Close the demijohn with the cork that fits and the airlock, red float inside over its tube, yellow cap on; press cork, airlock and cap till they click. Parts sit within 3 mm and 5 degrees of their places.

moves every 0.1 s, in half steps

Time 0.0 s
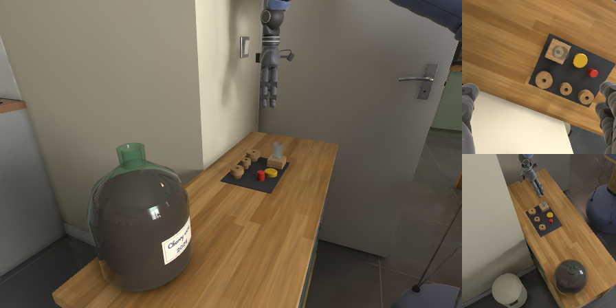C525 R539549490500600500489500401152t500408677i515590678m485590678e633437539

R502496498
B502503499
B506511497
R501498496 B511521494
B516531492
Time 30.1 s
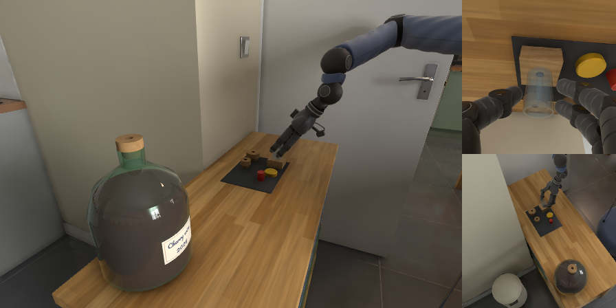C525 R551593474449583524458500409042t500467677i515532678m485532678e668491527

Rt500505500i500495500m500495500
Rt500505500i500495500m500495500
Rt500505500i500495500m500495500
Rt500505500i500495500m500495500
Rt500502500i500499500m500499500
Rt500503498i500498499m500498499
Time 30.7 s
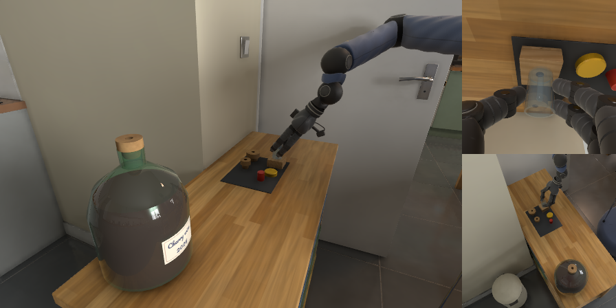C525 R551593474449583524458500409032t500472677i515526679m485527679e669491527

hold
hold
Rt500503499
R502492498
R502476498
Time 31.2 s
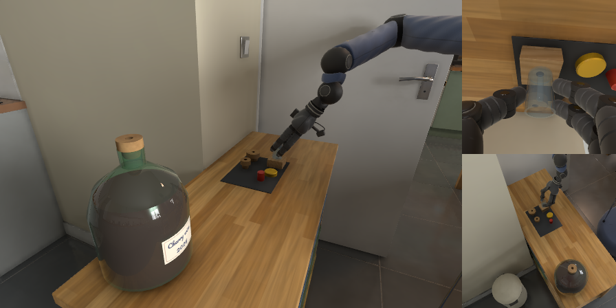C525 R551593474449583523458500409032t500472676i515526678m485527678e669491527

R502452498
R499424496
R496406491
R480404471500500500500
R461410449500498500500e436442486
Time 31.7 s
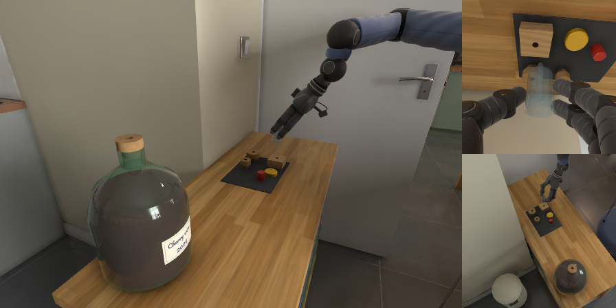C525 R549573470448583523459499409032t500472676i515526678m485527678e668485527

R448422433500494500500e414430477
R442428424502492500500
R443436422502488500500
R441438420500486500500
R441442420498482500500e434456468
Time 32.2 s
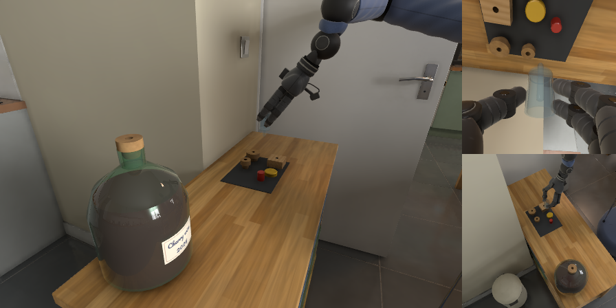C525 R535557453447583519466500406032t500472676i515526678m485527678e644468520

R439446421500480500500e439458470
R438446417500480500500e441460469
R438448417500480500500e440466467
R438450417498480500500e444470466
R438452417498480502500e446474466
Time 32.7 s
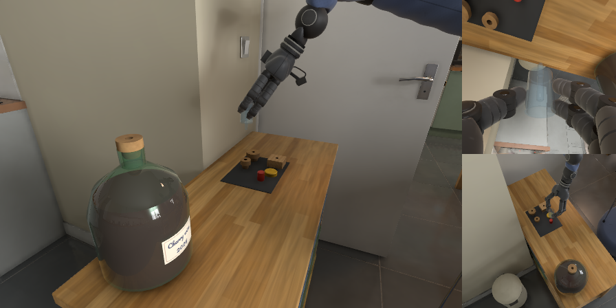C525 R516543430445583508485500401032t500472676i515526678m485527678e626455509

R438454417500480502500e444476464
R436454415500478502500e443478463
R436456417500478500500e445480460
R436456417498480500500e447482460
R436456415498480502500e446484456
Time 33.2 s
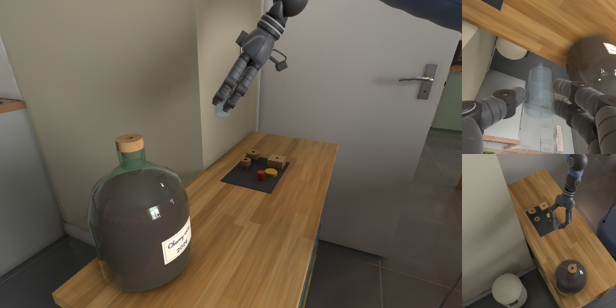C525 R499532408445583498503500400032t500472676i515526678m485527678e610447497

R436458415500480502500e446486456
R435460413500480502500e443488452
R435460413498480502500e445490452
R435462413498480500500e447490450
R436464415500482500500e444490444
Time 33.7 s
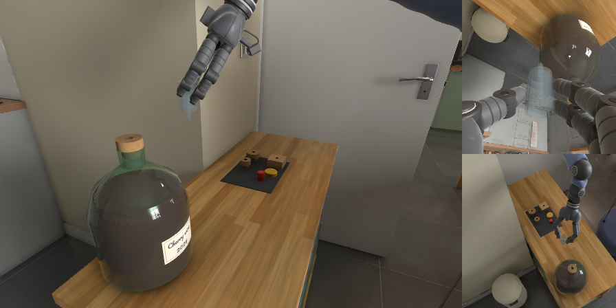C525 R481523386446583488521500402032t500472676i515526678m485527678e595442483

R433466414500484502500e443492438
R433468412500488502500e442492434
R435474413498492502500e443494430
R440478416498494502500
R451486430
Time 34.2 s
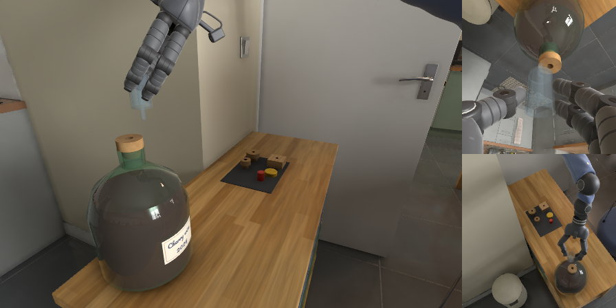C525 R466517366447583484529500404032t500472676i515526678m485527678e579438464

R463492448500498502500
R480496471
hold
hold
hold
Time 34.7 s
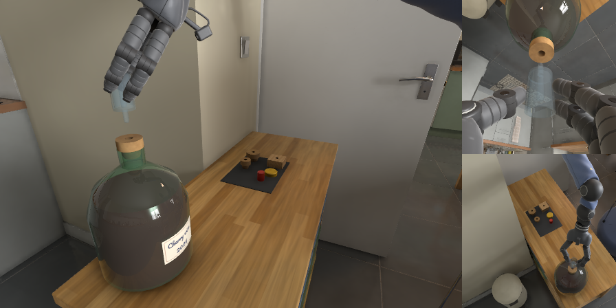C525 R460516360447583483530500405032t500472676i515526678m485527678e575438457

hold
hold
R501498496
R501500496
hold
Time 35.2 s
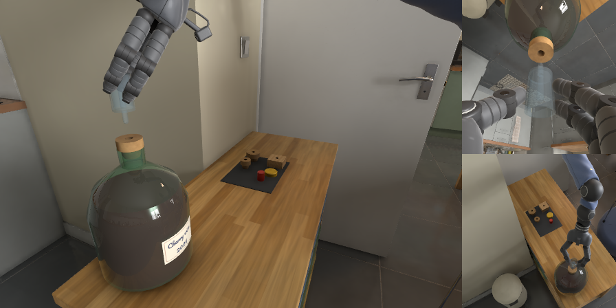C525 R460517359446583483530500405032t500472676i515526678m485527678e575439457

R502498498
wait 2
R502512500498500498500
R503526504493500495500
R501530504
R500522502e495516507
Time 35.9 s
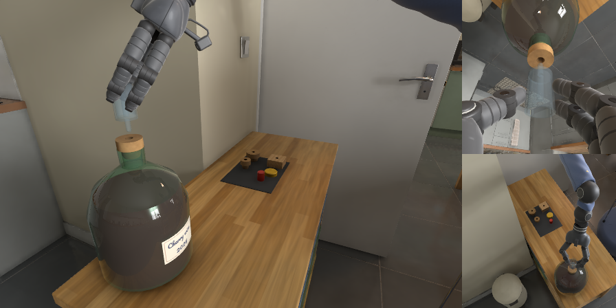C525 R460521360448583481530496405032t500472676i515526678m485527678e574442460

R503518495e496508501
R503516493
R503516495
R502516498
R502516500
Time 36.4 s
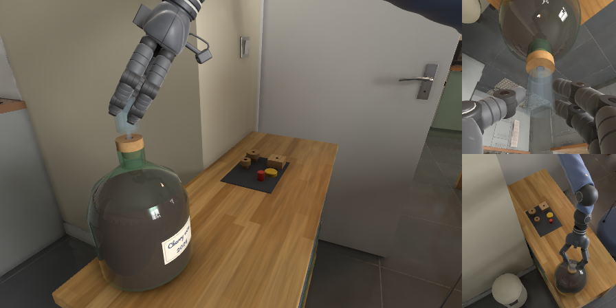C525 R460526360448583481530496405032t500472676i515526678m485527678e573444460

R502514498
hold
hold
hold
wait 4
Rt500501500i500499500m500499500
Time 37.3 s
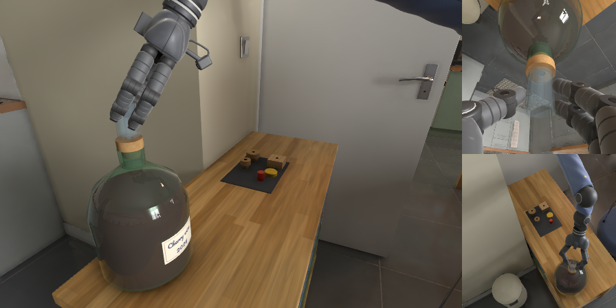C525 R460529360448583480530496405032t500472676i515526678m485527678e573446460

Rt500499500i500499500m500499500
Rt500499500i500502500m500502500
Rt500497500i500503500m500503500
Rt500496500i500505500m500505500
Rt500495500i500506500m500505500
